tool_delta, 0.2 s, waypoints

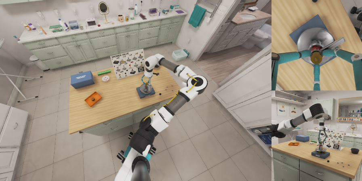R 116 786 568, 0 100 0, -69 0 -72, 32, tips 0 -22 199, 19 12 200, -20 12 199. Base. Head -59 58. Camera 1838, 0 85 52, 100 0 0

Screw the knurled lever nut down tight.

R500499499501500431501t500500500i500500500m500500500 B500500500
